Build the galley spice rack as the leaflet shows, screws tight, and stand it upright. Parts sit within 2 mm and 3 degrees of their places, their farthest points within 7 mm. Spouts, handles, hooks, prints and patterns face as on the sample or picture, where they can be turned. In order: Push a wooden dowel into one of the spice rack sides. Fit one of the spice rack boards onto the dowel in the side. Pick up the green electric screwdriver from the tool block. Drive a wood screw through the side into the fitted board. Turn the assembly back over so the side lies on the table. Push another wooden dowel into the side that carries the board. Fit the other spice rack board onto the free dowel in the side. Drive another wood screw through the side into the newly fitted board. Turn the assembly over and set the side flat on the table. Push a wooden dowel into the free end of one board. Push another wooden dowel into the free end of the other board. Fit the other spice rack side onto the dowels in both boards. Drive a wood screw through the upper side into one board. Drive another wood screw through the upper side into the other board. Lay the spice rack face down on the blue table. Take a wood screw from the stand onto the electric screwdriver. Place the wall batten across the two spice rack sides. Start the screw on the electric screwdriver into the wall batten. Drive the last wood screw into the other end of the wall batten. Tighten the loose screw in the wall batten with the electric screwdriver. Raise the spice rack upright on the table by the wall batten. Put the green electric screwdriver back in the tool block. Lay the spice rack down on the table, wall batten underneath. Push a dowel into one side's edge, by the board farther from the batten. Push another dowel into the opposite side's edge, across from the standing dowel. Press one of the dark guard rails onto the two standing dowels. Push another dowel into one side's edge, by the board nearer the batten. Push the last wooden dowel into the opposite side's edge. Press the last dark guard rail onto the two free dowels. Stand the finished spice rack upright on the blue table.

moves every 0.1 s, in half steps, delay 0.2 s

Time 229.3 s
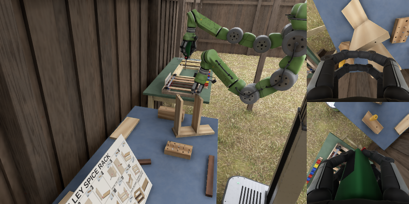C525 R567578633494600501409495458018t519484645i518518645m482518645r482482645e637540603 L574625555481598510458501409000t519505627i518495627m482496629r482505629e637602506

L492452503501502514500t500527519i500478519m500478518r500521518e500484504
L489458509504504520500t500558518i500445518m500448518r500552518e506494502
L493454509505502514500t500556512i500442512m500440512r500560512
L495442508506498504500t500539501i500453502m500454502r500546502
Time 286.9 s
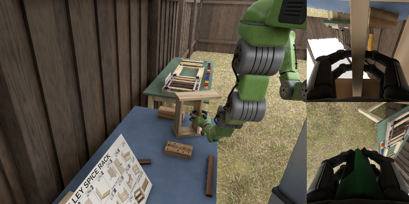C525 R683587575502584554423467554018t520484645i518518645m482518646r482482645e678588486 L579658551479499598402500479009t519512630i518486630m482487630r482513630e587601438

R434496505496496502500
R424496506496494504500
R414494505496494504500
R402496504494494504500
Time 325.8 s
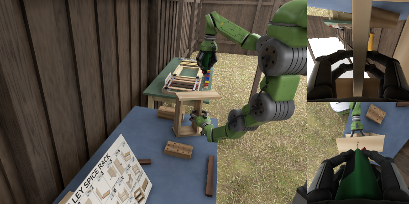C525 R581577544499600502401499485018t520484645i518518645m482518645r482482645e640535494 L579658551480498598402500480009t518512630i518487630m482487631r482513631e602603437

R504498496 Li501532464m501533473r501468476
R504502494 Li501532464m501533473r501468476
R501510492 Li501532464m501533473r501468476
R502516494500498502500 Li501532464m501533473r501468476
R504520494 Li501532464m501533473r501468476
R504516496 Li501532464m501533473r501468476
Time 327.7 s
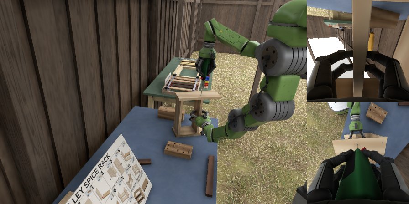C525 R580587543498600502401498484018t520484645i518518645m482518645r482482645e640543494 L579658551480498598402500480009t518512630i518487630m482487631r482513631e602603437

R506514498 Li501532464m501533473r501468476
Li501532464m501533473r501468476
R506516498 Li501532464m501533473r501468476
Li501532464m501533473r501468476
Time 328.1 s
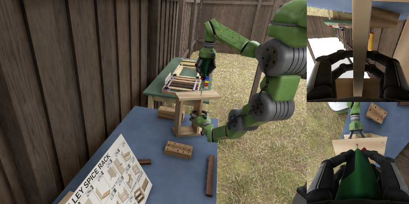C525 R580587543497600502401498484018t520484645i518518645m482518645r482482645e640543494 L579658551480498598402500480009t518512630i518487630m482487631r482513631e602603437

R506518496 Li501532464m501533473r501468476
Li501532464m501533473r501468476
R506520498 Li501532464m501533473r501468476
R506520498 Li501532464m501533473r501468476
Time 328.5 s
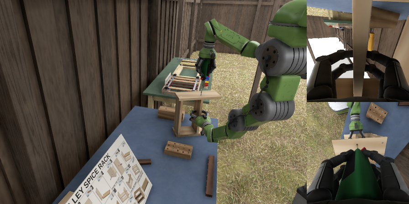C525 R580587543497600502401498484018t520484645i518518645m482518645r482482645e640543494 L579658551480498598402500480009t518512630i518487630m482487631r482513631e602603437

R506522498 Li501532464m501533473r501468476
Li501532464m501533473r501468476
Li501532464m501533473r501468476
Li501532464m501533473r501468476
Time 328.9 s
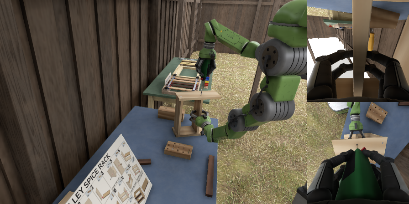C525 R580587543497600502401498484018t520484645i518518645m482518645r482482645e640544494 L579658551480498598402500480009t518512630i518487630m482487631r482513631e602603437

Li501532464m501533473r501468476
Li501532464m501533473r501468476
R506520498 Li501532464m501533472r501468475
R506528498 Li501532464m501533472r501468475
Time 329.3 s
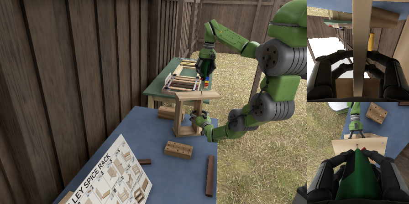C525 R580587543497600502401498484018t520484645i518518645m482518645r482482645e640544494 L579658551480498598402500480009t518512630i518487630m482487631r482513631e602603437

R506536498 Li501532464m501533472r501468475
R506540498t499528484i500459474 Li501532464m501533473r501468475
R506542498 Li501532464m501533473r501468475
R506542498 Li501532464m501533473r501468475
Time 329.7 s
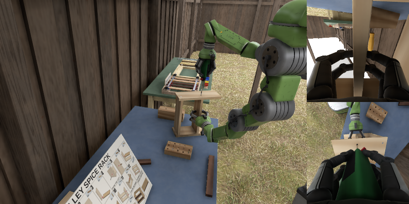C525 R580588543497600502401497484018t520484645i518518645m482518645r482482645e640544494 L579658551480498598402500480009t518512630i518487630m482487631r482513631e602603437

R506542498 Li501532464m501533473r501468475
R506544498 Li501532464m501533473r501468475
Li501532464m501533473r501468475
R508544497 Li501532464m501533473r501468475
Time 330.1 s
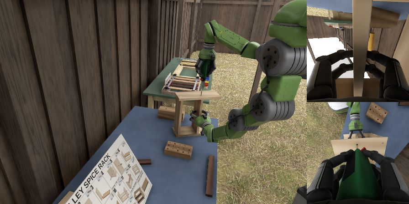C525 R580588543497600502401497483018t520484644i518518645m482518645r482482645e640545494 L579658551480498598402500480009t518512630i518487630m482487631r482513631e602603438

Li501532464m501533473r501468475
R506544498 Li501532464m501533472r501468475
R506544498 Li501532464m501533472r501468475
R506544498 Li501532464m501533472r501468475
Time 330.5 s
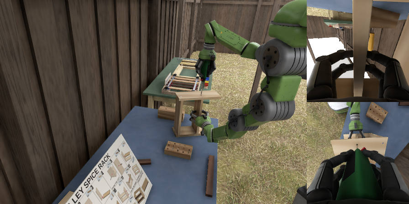C525 R580589543497600502401497483018t520484644i518518645m482518645r482482645e640545494 L579658551480498598402500480009t518512630i518487630m482487631r482513631e602603438

R506544498 Li501532465m501533473r501468475
R506544498 Li501532465m501533473r501468475
R506544498 Li501532465m501533473r501468475
R508544497 Li501532465m501533473r501468475
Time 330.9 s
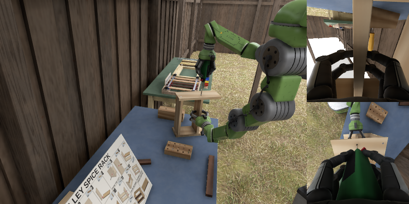C525 R580589543497600502401497483018t520484644i518518645m482518645r482482645e640545494 L579658551480498598402500480009t518512630i518487630m482487631r482513631e602603438

R508544497 Li501532465m501533473r501468475
R506544498 Li501532465m501533473r501468475
R506546498 Li501532465m501533473r501468475
Li501532465m501533473r501467475
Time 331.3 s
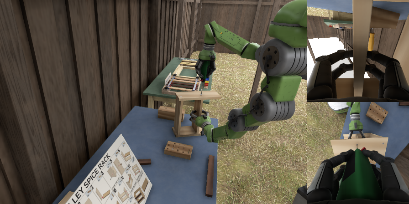C525 R580589543497600502401497483018t520484644i518518645m482518645r482482645e640545494 L579658551480498598402500480009t518512630i518487630m482487631r482513631e602603438

Li501532465m501533473r501467475
Li501532465m501533473r501467475
R508546497 Li501532465m501533473r501467475
Li501532465m501533473r501467475
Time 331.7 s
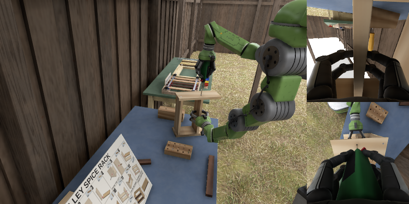C525 R580590543497600502401497483018t520484644i518518645m482518645r482482645e640546494 L579658551480498598402500480009t518512630i518487630m482487631r482513631e602603438

Li501532465m501533473r501467475
R506546498 Li501532465m501533473r501467475
Li501532465m501533473r501467475
Li501532465m501533473r501467475
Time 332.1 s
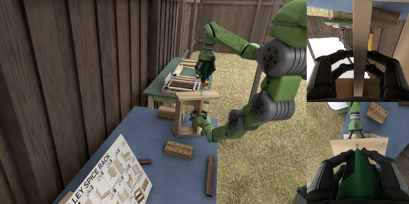C525 R580590542497600502402497483018t520484644i518518645m482518645r482482645e640546494 L579658551480498598402500480009t518512630i518487630m482487631r482513631e602603438

R506546498 Li501532465m501533473r501467475
Li501532465m501533473r501467475
Li501532465m501533473r501467475
Li501532465m501533473r501467475
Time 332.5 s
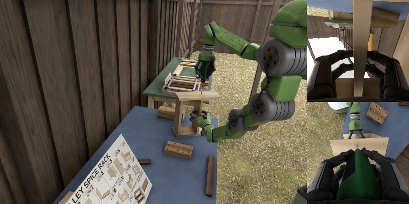C525 R580590543497600502402497483018t520484644i518518645m482518645r482482645e640546494 L579658551480498598402500480009t518512630i518487630m482487631r482513631e602603438

R508544497 Li501532465m501533473r501467475
R508544497 Li501532465m501533473r501467475
R508544497 Li501532465m501533473r501467475
R508546497 Li501532465m501533473r501467475
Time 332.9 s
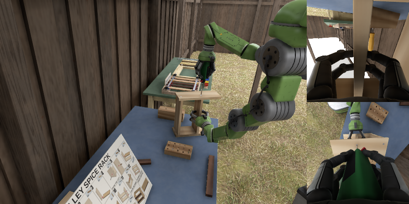C525 R580591543497600502402497483018t520484644i518518645m482518645r482482645e640546494 L579658551480498598402500480009t518512630i518487630m482487631r482513631e602603438

Li501532465m501533473r501467475
Li501532465m501533472r501467474
Li501532465m501533472r501467474
Li501532465m501533472r501467474
